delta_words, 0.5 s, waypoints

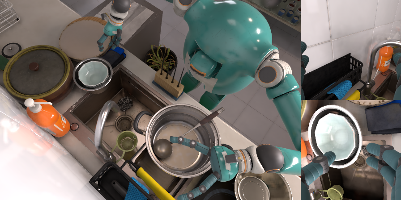R -175 812 654, -36 92 -17, 66 38 65, 47, tips 0 -32 146, 12 31 147, -12 32 147. L 97 577 77, -99 7 -9, -9 3 100, 126, tips 0 75 145, 12 -74 147, -12 -74 147. Base. Camera 1228, 3 91 42, 100 -4 0

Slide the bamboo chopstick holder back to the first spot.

R right 9 down 9 near 7 tipaway 1 ccw 2 tipright 2 open 1t500499500i500501500m500501500 L right 0 B500500500
